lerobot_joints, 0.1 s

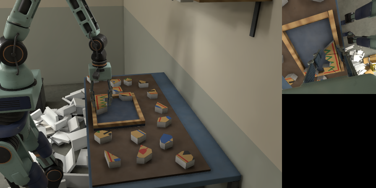R joints -18 23 -21 133 20 26 70, 376 1 82, 0 1 -100, -100 -1 0, 58. Torso joints 421. Base. Camera 320 -1149 683, 18 88 -44, 98 -20 1
{"j1.pos": -18.0, "j2.pos": 23.5, "j3.pos": -20.5, "j4.pos": 133.1, "j5.pos": 20.3, "j6.pos": 26.1, "j7.pos": 70.2, "grip.pos": 42, "t1.pos": 420.9, "forward.pos": 0.0, "left.pos": 0.0, "turn_left.pos": 0.0}

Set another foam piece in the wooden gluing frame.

{"j1.pos": -16.1, "j2.pos": 21.1, "j3.pos": -22.5, "j4.pos": 132.4, "j5.pos": 18.0, "j6.pos": 29.3, "j7.pos": 68.2, "grip.pos": 42, "t1.pos": 420.8, "forward.pos": 0.0, "left.pos": 0.0, "turn_left.pos": 0.0}
